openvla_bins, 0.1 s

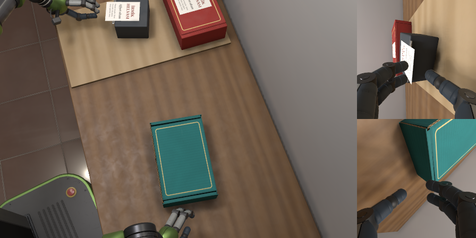R 22 281 1065, 45 -25 85, 1 -96 -29, 30, tips 0 -24 145, 12 23 146, -12 23 147. L -285 -361 1328, 93 14 34, -37 33 87, 26, tips 0 22 145, 12 -21 147, -12 -21 146. Base. Camera 1208, 0 -35 -94

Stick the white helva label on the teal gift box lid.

128 128 128 128 128 128 61 128 128 128 128 128 128 128 128 128 128 128 128 128 128 128 52 128 128 128 128 128 128 128 128 128 128 128 128
